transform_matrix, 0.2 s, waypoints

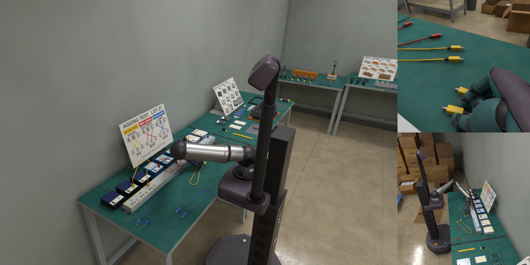R 463 -172 14, 15 -58 -80, -97 -26 1, 0, tips 17 37 125, 16 60 127, 6 43 74, -10 40 66, -22 39 59. Base. Camera -328 1086 1040, 47 -75 -47, -85 -53 0
matrix: 0.210 -0.966 0.150 0.463 -0.769 -0.258 -0.585 -0.172 0.604 0.008 -0.797 0.014; gripper: 0.000; thumb: 0.017 0.037 0.125; index: 0.016 0.060 0.127; middle: 0.006 0.043 0.074; ring: -0.010 0.040 0.066; little: -0.022 0.039 0.059
base: 0.000 0.000 0.000

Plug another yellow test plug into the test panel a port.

matrix: 0.213 -0.964 0.160 0.466 -0.769 -0.266 -0.581 -0.174 0.603 0.000 -0.798 0.019; thumb: 0.016 0.049 0.120; index: 0.018 0.045 0.121; middle: 0.006 0.043 0.072; ring: -0.010 0.040 0.063; little: -0.021 0.039 0.057
